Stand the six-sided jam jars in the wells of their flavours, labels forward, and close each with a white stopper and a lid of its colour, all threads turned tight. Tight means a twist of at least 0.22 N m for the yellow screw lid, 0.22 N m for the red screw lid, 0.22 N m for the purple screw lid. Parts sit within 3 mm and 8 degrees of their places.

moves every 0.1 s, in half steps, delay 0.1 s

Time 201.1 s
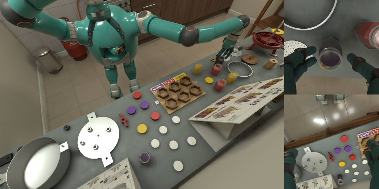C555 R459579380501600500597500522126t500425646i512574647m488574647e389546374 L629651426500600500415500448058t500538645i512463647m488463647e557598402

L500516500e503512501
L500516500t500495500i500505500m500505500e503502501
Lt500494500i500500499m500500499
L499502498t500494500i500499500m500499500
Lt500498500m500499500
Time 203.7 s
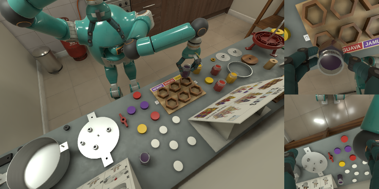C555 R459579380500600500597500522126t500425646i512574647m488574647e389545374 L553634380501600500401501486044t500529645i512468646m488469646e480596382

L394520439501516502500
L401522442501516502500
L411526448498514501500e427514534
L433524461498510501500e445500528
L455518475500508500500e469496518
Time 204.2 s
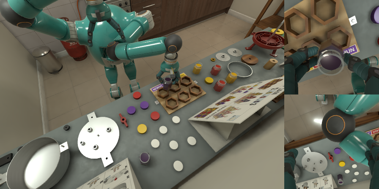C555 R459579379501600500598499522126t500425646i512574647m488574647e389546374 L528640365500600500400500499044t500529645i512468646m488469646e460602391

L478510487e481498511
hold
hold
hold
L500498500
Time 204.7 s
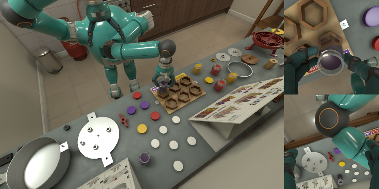C555 R459579380501600500597499522126t500425646i512574647m488574647e389546374 L525642364500600500400500501044t500529645i512468646m488469646e458601392

L502502499
L505504497500498500500e502494499
L505506497500496500500e502488499
L503506498e498488501
L502508499e498494501
L500510500e498500501
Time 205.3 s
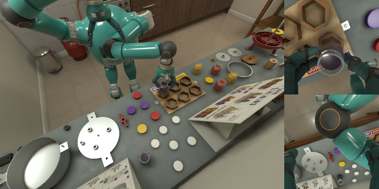C555 R459579380501600500597499522126t500425646i512574647m488574647e389546374 L526644363500600500400500499044t500529645i512468646m488469646e458600392

L500510500e498500501
L500508500e497496502
L500508500e497492502
L498510501e495492503
L500510500e495496503
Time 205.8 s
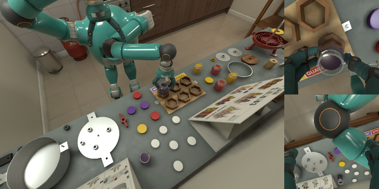C555 R459579380501600500597499522126t500425646i512574647m488574647e389546374 L526646363500600500400500499044t500529645i512468646m488468646e457598392

L499512498e498500501
L499516498e498502501
L499512498e497498502
L500508500e497492502
L500508500e497490502
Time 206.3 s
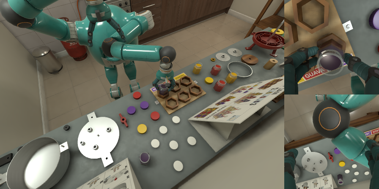C555 R459579379501600500597499522126t500425646i512574647m488574647e389546374 L526650363500600501400500499044t500529645i512468646m488468646e457598392

L499508498e497494502
L499508498e498500501
L500506500
hold
hold
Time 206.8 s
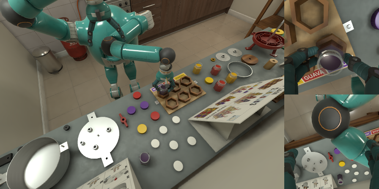C555 R459579380501600500597499522126t500425646i512574647m488574647e389546374 L526651363500600500400500499044t500529645i512468646m488468646e457597393

R499498498 Lt500477492
R495484491501502502500 Lt500489497i500510498m500510498
R486468480501506502500 L499500498t500501500i500500501m500500501
R468462470500512500500 Lt500501500i500498500m500498500
R446464460500520500500 L499500498t500502500i500497500m500497500
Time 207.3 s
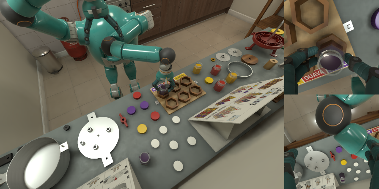C555 R456574376500600500598500518126t500425646i512574647m488574647e387545375 L526651363500600500400500499047t500531645i512467647m488467647e457597393

R424474454500526500500e440496505 Lt500503500i500496500m500496500
R410488451500532500500e426502504 L500498500t500510500i500492500m500492500
R404504452498534501500e418514502 L501486502t500509500m500494500
R403520453499536503500t500504500i500496500m500496500e416524503 L504472502i500497500m500497500e503474501
R404532455500538500500t500512500i500488500m500488500e414530507 L516452507e510460497
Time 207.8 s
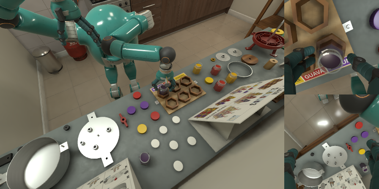C555 R432572363500600500599500488126t500426646i512573647m488573647e367548376 L526648363500600501400500499063t500540645i512459647m488460647e457594393

R405542456500538500500e415534509 L531438514498500501500e523458491
R408552459499536503500t500510499i500489499m500489499e418538511 L556444525e541460483
R414560460499536503500t500507499i500490499m500490499e425540514 L581460536500498500500e559464474
R419568464500536500500t500506500i500489500m500489500e430542518 L602482542e577474469
R421570465500538500500t500506500i500488500m500488500e432542522 L611496546500496500500e590482468
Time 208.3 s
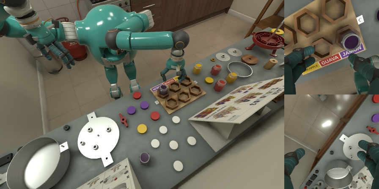C555 R407587352500600500589500454097t500441645i512555646m488555646e345558380 L544636371500600500400500498064t500541645i512460647m488460647e470584387

R423572469498538501500t500506500i500487500m500487500e439542522 L613502549e599486472
R426576469498536501500t500507500i500488500m500488500e445538525 L614504551500498500500e605488477
R430578472500536500500t500508500i500495500m500495500 L616506550500496500500e609492484
R431574473500536500500t500509500i500496500m500496500 L616506550e612494492
R436572475500536500500t500509500 L616506550e612496501
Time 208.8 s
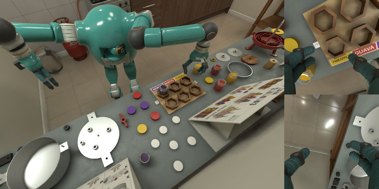C555 R387608344500600500568500426074t500451646i512542647m488542647e330569387 L575637385499600500400499495064t500541645i512460647m488460647e500581382

R443566478498536501500t500499500i500497500m500497500 L615504548499496498500e613496510
R455552483499530503500t500507500i500491499m500491499 L613506549e611500518
R470532488500520500500t500504500i500499500m500499500 L613504549499496498500e614502528
R485518495500510500500t500509500i500495500m500495500 L606506546e606504535
Rt500501500i500504501m500504501 L596502541499498498500
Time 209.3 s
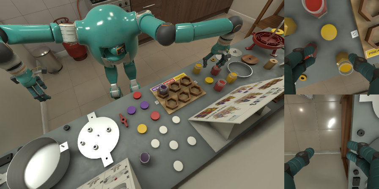C555 R377620340500600500549500413059t500460646i512536646m488536646e324574391 L608638400499600500400499492064t500541645i512460647m488460647e531581388

R500500500 L569502531
Ri500504500m500504500 L544502520
Rt500499500 L521500508
hold
hold
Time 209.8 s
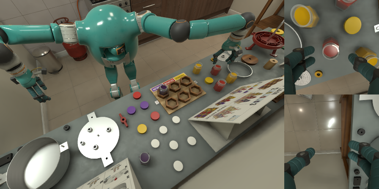C555 R377620340500600500549500413064t500459646i512540647m488540647e324574391 L617638404500600500400500491064t500541645i512460647m488460647e542582393

hold
L499518503502498499500t500498500i500502500m500502500
L499538505t500491499i500507499m500507499
L499556505t500497500i500502500m500502500
L499566505t500490499i500507499m500508499e501528495
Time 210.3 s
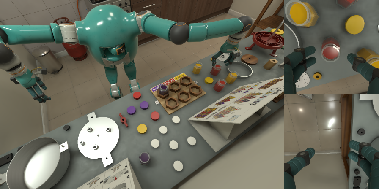C555 R377620340500600500549500413064t500459646i512540647m488540647e324574391 L616646405500600500400500490054t500536645i512464646m488464646e542587392

L499554503t500496501i500505500m500505500
L500530500
L497512499t500496500i500499500m500499500
L497506499t500492498i500505499m500506499
Lt500483495i500513497m500513497
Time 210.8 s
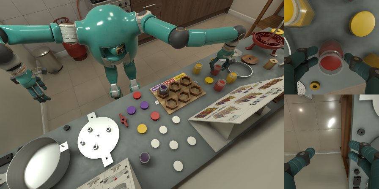C555 R377620340500600500549500413064t500459646i512540647m488540647e324574391 L616654405501600500400501490047t500530645i512466646m488466646e542590391

Lt500477492i500521495m500521495
hold
L500498500t500477492m500521495
L495490499
L488476495
L475456489t500476492
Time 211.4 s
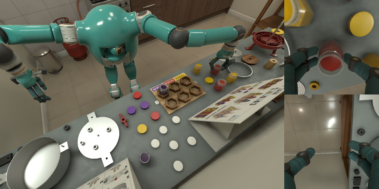C555 R377620340500600500549500413064t500459646i512540647m488540647e324574391 L615652405500600500400500490044t500529645i512468646m488468646e541589391

L460438484500502500500
L442426476
L429422470500502500500e428456480
L416438464500504500500e416460480
L407458460503504501500e406478479
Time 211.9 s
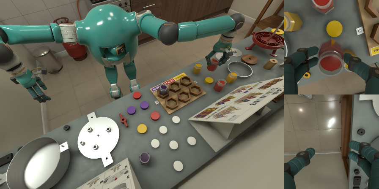C555 R377620340500600500549500413064t500459646i512540647m488540647e324573391 L598634397501600499400501493044t500529645i512468646m488468646e524579386

L400484457503504501500e400494480
L396502454501504502500e393504484
L393514452501504502500e392512490
L391518453500504500500
L392520455500504500500
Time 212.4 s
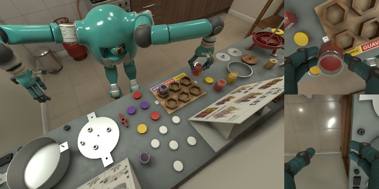C555 R377620340500600500549500413064t500459646i512540647m488540647e324573391 L570635384501600500400501497044t500529645i512468646m488468646e494581382

L395524455501504502500
L405524461501504502500
L420524466e427520518
L445522477500502500500e451510515
L467516487e473510509
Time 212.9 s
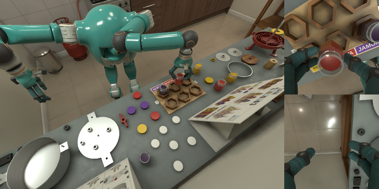C555 R377620340500600500549500413064t500459646i512540647m488540647e325574391 L547642374501600501400501500044t500529645i512468646m488468646e472587386

L485508495
L496502498
hold
hold
hold
L501502502
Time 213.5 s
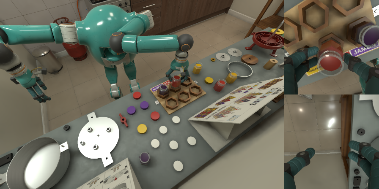C555 R377620340500600500549500413064t500459646i512540647m488540647e324574391 L545643374501600500400501500044t500529645i512468646m488468646e470588386

L502506503
L501508502
L500510500
L500510500
L500508500
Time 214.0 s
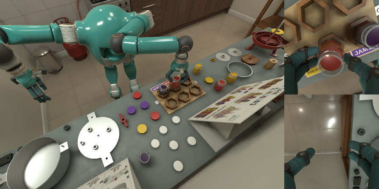C555 R377620340500600500549500413064t500459646i512540647m488540647e324574391 L545646374500600501400500500044t500529645i512468646m488468646e470590386

L500508500
L500510500
L500510500
L500508500
L498508501
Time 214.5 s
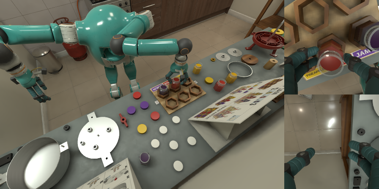C555 R377620340500600500549500413064t500459646i512540647m488540647e324574391 L545648374501600500400501500044t500529645i512468646m488468646e470592386

L498510501
L500510500
L500508500
L499508498
L500508500
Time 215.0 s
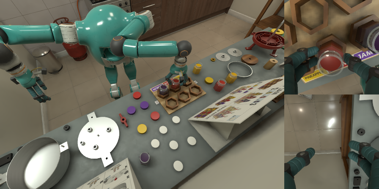C555 R377620340500600500549500413064t500459646i512540647m488540647e324574391 L545651374501600500400501500044t500529645i512468646m488468646e470593386

L500506500
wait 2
L500502500t500488497i500510498m500510498
L500500500t500499500i500501500m500501500
L500500500t500501500i500499500m500499500
L500498500t500503500i500497500m500497500
Lt500503500i500496500m500496500
L500498500t500509500i500493500m500493500
L500488500499500503500m500495500
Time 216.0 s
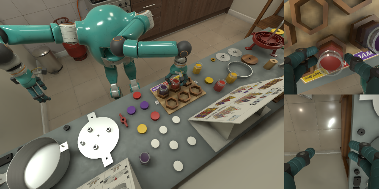C555 R377620340500600500549500413064t500459646i512540647m488540647e324574391 L545651374501600500400501500051t500533645i512464646m488465646e470593386

L502474503499498503500i500497500
L512454509500496500500e512464500
L526442520500492500500e520458498
L546446538500486500500t500501501i500500501
L565462555501480502500
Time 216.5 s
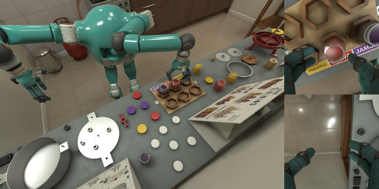C555 R377620340500600500549500413064t500459646i512540647m488540647e324574391 L549640377500600500400500495063t500540645i512460646m488461646e476585385

L581482566501476502500
L589498573500472500500e591484486
L591506576500470500500e596488490
L591508576500472500500e602492496
L586510570502474499500e598502500
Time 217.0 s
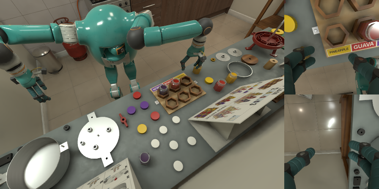C555 R377620340500600500549500413064t500459646i512540647m488540647e324574391 L574637398499600500405499468064t500541646i512460647m488461646e501581382

L576508562502476499500e587500506
L554506545500482500500
L533504529499490498500
L515502514501496497500
hold
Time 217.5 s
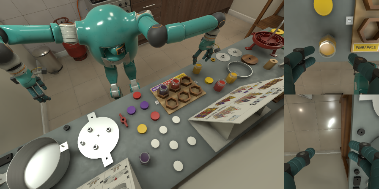C555 R377620340500600500549500413064t500459646i512540647m488540647e324574391 L587639410499600500411499455064t500541646i512460647m488461646e516581383

hold
hold
L502516499t500498499i500502499m500502500
L502536499498500501500t500491499i500507499m500507500
L502556499t500497499i500502499m500502500
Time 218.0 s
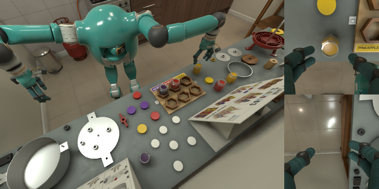C555 R377620340500600500549500413064t500459646i512540647m488540647e324574391 L587642409500600500411500455059t500539645i512462646m488462646e517583383

L502564499t500491499i500508500m500508500
L500550500t500496500i500505500m500505500
L500530500t500496501
L497514499t500496501i500499500m500499500
Lt500492498i500506499m500506499
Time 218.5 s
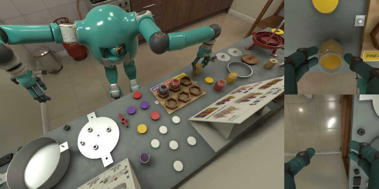C555 R377620340500600500549500413064t500459646i512540647m488540647e324574391 L587653410499600500411499455048t500533645i512467646m488467646e518590382

Lt500483495i500513497m500514497
Lt500477492i500521495m500521495
hold
L500498500t500477492i500521495m500521495
L497488495500496500500
L491474489500492500500t500476492
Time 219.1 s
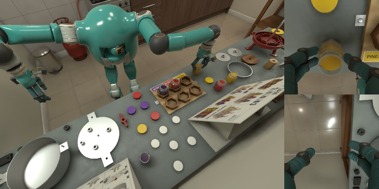C555 R377620340500600500549500413064t500459646i512540647m488540647e324574391 L587653409499600500411499454044t500530645i512469646m488469646e517589382

L477454477500484500500
L461440462500472500500e450468497
L443440443502460499500e428472496
L430454430502450499500
L428480426500450500500
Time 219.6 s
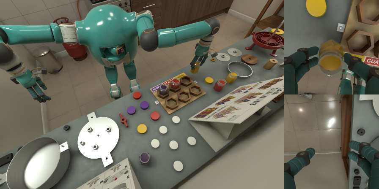C555 R377620340500600500549500413064t500459646i512540647m488540647e324573391 L575640396500600500429500430044t500530645i512469646m488469646e501584381

L434504432500454500500
L453514451500466500500
L474514471500480500500
L488510488498490501500
hold
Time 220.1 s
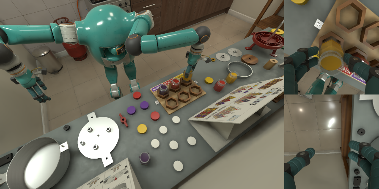C555 R377620340500600500549500413064t500459646i512540647m488540647e324574391 L564642385500600500450500413044t500530645i512469646m488469646e489589381

hold
hold
L503500501
L505502501
L505506501
L503508501
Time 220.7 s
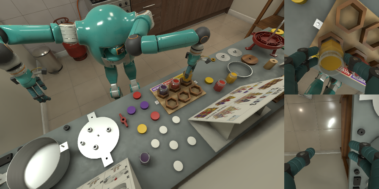C555 R377620340500600500549500413064t500459646i512540647m488540647e324574391 L565643385500600499450499413044t500530645i512469646m488469646e490590381

L501510502e500500500
L500510500
L500508500
L500510500
L498510501
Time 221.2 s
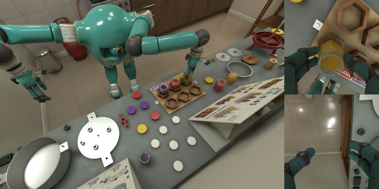C555 R377620340500600500549500413064t500459646i512540647m488540647e324573391 L565646385500600499450499413044t500530645i512469646m488469646e490591381

L498510501
L500510500
L500510500
L500510500
L500508500
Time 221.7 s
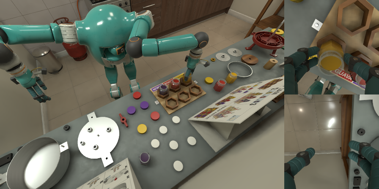C555 R377620340500600500549500413064t500459646i512540647m488540647e324573391 L565649385500600499450499413044t500530645i512469646m488469646e490593381

L500508500
L500510500
L500508500
hold
hold
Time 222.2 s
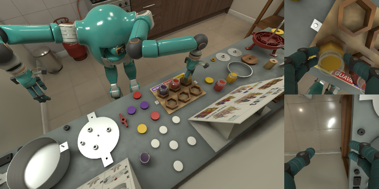C555 R377620340500600500549500413064t500459646i512540647m488540647e324573391 L565651385500600499450499413044t500530645i512469646m488468646e490594380

L500502500t500482494i500515497m500515497
L500500500t500494498i500505499m500505499
L500498500t500501500i500499500m500499500
Lt500502500i500498500m500498500
Lt500503500i500497500m500497500
L500496500t500504500i500496500m500496500
L500488500503500501500t500509500i500493500m500493500
L499478498i500495500m500495500
L495460491
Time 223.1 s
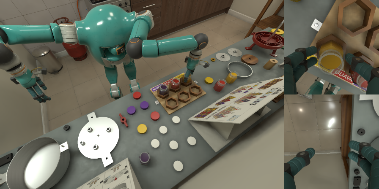C555 R377620340500600500549500413064t500459646i512540647m488540647e324573391 L565649385500600500450500413058t500538645i512462646m488462646e490593381

L489442481e490462506
L480430466t500500501i500499501
L470426450
L465434444502500499500
L466448446
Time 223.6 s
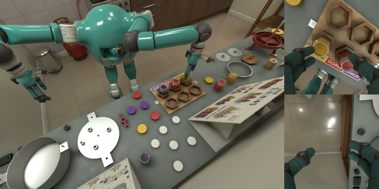C555 R377620340500600500549500413064t500459646i512540647m488540647e324574391 L559631375500600501450501413063t500541646i512460647m488461646e485584383

L474466460
L484478472
L494490485
hold
hold
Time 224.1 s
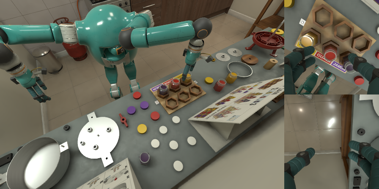C555 R377620340500600500549500413064t500459646i512540647m488540647e324574391 L555625368500600501450501414063t500541646i512460647m488461646e483582384

hold
L502500499497500499500
L504496486494506497500
L508492463486514492500
L514486438476524486500e499508498
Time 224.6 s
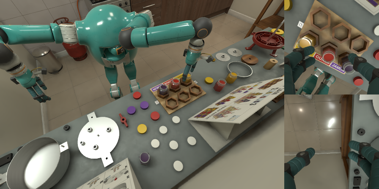C555 R377620340500600500549500413064t500459646i512540647m488540647e324574391 L556624364502600496446498416063t500541646i512460647m488461646e483582384

L516478414468534482500e500516496
L513468397463542477500e501520495
Re500502500 L506458385460546472500e500520496
L497452381459548471500e501524497
L486442383458548472500e501520497
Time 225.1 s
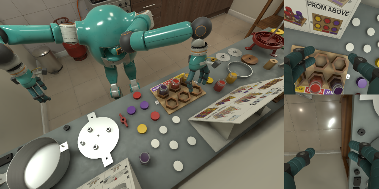C555 R377620340500600500549500413064t500459646i512540647m488540647e324574391 L559615335515590460416490446063t500541646i512460647m488461646e483587382

Re500500500 L478446392460546472500e498520497
L472450410464540475500e496518498
L470462429473532481500e495522499
L479464452480522486500e500508500
Re500498500 L487484475489512493500
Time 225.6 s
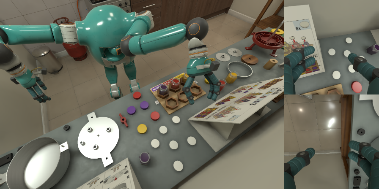C555 R377620340500600500549500413064t500459646i512540647m488540647e324573391 L552601312514572432402499479063t500541646i512460647m488461646e484591382

hold
hold
hold
hold
hold
hold
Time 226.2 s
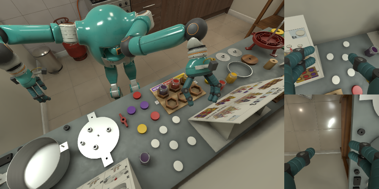C555 R377620340500600500549500413064t500459646i512540647m488540647e325573391 L552601311513571431402499480063t500541646i512460647m488461646e483592382

L502500499e510516497
Le525542492
L503502501e536558490
Le535556493
L502500499e542554496
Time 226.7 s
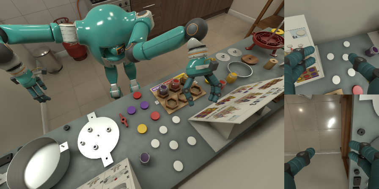C555 R377620340500600500549500413064t500459646i512540647m488540647e324573391 L552601311514571431402500481063t500541646i512460647m488461646e490602380

L502498499498500501500e547552498
Le551550500
L503502501e553546503
L503498501498500501500e557538506
Le559536509
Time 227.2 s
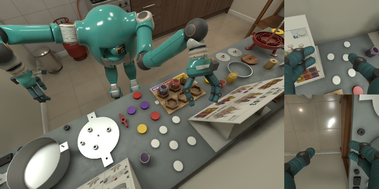C555 R377620340500600500549500413064t500459646i512540647m488540647e324573391 L552601311514571431402500480063t500541646i512460647m488461646e504615381

L502500499e562532510
Le563526512
L503500501e563522516
L503498501498500501500e547512512
Le520506507
